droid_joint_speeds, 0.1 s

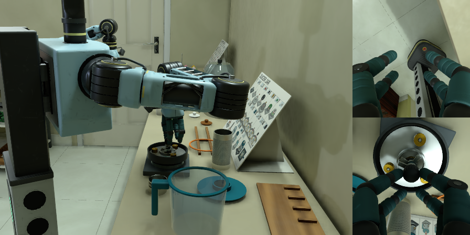R joints 83 34 -88 127 -99 93 -163, 339 -62 104, 5 -2 -100, 26 97 0, 22, tips 18 -19 131, 19 19 131, -19 15 130, -19 -15 130. L joints 122 106 -99 134 -80 112 -32, 289 392 215, 0 0 -100, 47 -88 0, 42, tips 18 29 131, 19 -29 131, -19 -29 131, -19 29 131. Torso joints 678. Base. Camera -199 -992 521, 48 82 -31, 87 -50 2

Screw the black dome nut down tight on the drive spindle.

[0.00, 0.00, 0.00, 0.00, 0.00, 0.00, 0.00, 0.97, 0.000, 0.052, -0.025, 0.000, -0.071, -0.044, 0.000, -0.071, -0.046, 0.000, 0.069, -0.048, 0.00, 0.00, 0.00, 0.00, 0.00, 0.00, 0.00, 0.62, 0.000, 0.000, 0.000, 0.000, 0.000, 0.000, 0.000, 0.000, 0.000, 0.000, 0.000, 0.000, 0.000, 0.000, 0.000, 0.00]
